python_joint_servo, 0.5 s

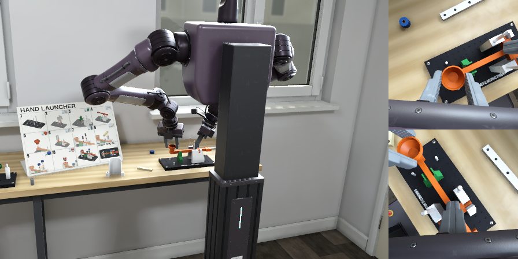R joints 65 41 -109 109 -33 -28 -100, 382 -35 86, 21 37 -90, 87 -50 0, 0. L joints 37 49 -79 117 -41 -50 -86, 377 83 100, 35 -20 -91, -50 -87 0, 37. Torso joints 830. Base. Camera -1234 597 709, 89 -34 -30, -34 -94 5
right.servo_j([1.128, 0.708, -1.897, 1.905, -0.568, -0.488, -1.744])
right.gripper.move(0.000)
left.servo_j([0.647, 0.849, -1.379, 2.039, -0.717, -0.877, -1.509])
left.gripper.move(0.037)
torso.move(0.830)
base.move(0.000, 0.000, 0.000)

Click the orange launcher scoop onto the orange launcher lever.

right.servo_j([1.126, 0.708, -1.897, 1.904, -0.567, -0.489, -1.745])
left.servo_j([0.646, 0.849, -1.379, 2.037, -0.718, -0.877, -1.508])
left.gripper.move(0.048)
